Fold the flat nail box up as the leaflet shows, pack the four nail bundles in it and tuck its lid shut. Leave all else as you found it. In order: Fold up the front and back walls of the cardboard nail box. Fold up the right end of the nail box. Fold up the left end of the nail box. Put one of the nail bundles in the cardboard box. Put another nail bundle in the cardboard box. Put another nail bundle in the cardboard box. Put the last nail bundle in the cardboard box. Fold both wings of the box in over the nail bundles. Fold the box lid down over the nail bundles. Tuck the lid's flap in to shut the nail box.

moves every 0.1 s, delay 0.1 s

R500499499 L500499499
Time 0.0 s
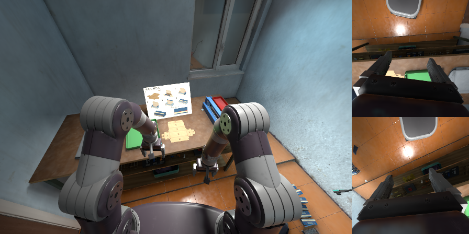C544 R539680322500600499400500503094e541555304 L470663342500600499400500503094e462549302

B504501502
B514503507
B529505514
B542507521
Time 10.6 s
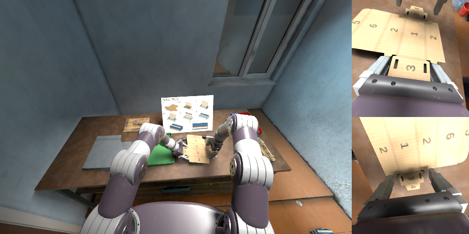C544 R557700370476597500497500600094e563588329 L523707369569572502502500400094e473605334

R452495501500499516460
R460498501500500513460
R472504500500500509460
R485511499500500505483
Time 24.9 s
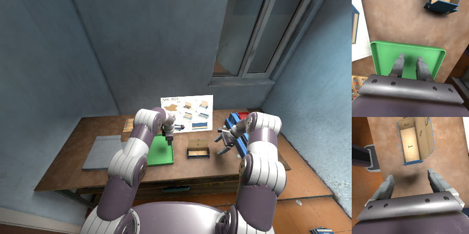C544 R569684367457590499497500600088e575581323 L489688381500600500504500400033e474584330

L496500500 B499502495
L495500500500499500500 B499502494
L495499500500499500500 B498502493
L495499500500498500500 B498502493
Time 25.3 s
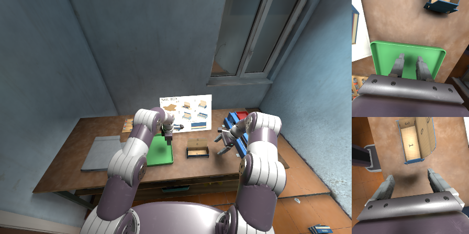C544 R569684367457590499497500600088e576581323 L488688381500600500505500400033e474584331

L495499500 B498502493
L494499500501498500500 B498502492
L493499500 B498503491
L493499500500498500500 B498503490
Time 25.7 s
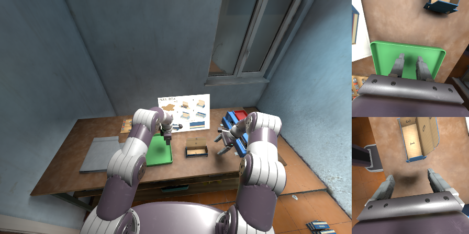C544 R569684367457590499497500600088e576581323 L486688382500600500507500400033e473584331

L492499501500498499500 B497503490
L492499501500498499500 B497503489
L492499500500498500500 B497504489
L491499500500497500500 B497504488
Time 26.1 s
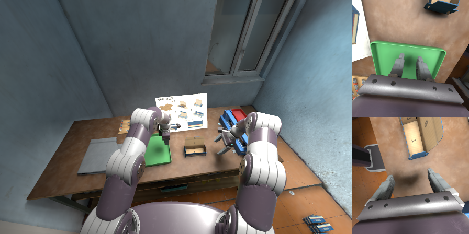C544 R569684367457590499497500600088e576581323 L483688382501600500510500401033e471584331

L490499501500497500500 B496504487
L490499500500497500500 B496504486
L491499500500497500500 B496505486
L490499500500497500500 B497505486
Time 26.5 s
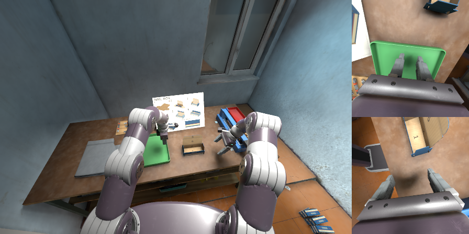C544 R569684367457590499497500600088e576581323 L479688383500600500515500401033e469583332

L489499501500497500500 B496505485
L488499501500497500500 B496505484
L489499500501497500500 B496505483
L488499499501497500500 B496505483
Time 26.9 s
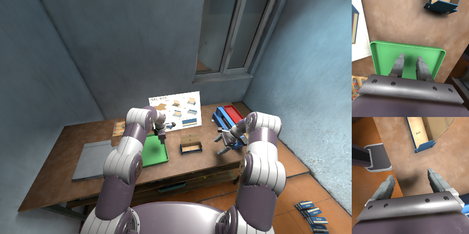C544 R569684367457590498497500600088e576581323 L476688383500600500518500402033e467583332

L488499500500497500500 B495505482
L487499500500496500500 B495506482
L487499499500496500500 B495506482
L486500499500496500500 B495506481
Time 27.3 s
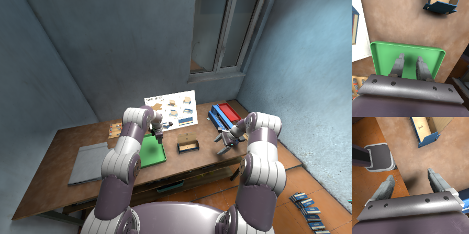C544 R569684367457590499497500600088e576581323 L471688384500600500523500403033e464583332

L486500499500496500500 B495506481
L487499499500496500500 B495506480
L486499499500496500500 B495506479
L485499499500496501500 B495506479
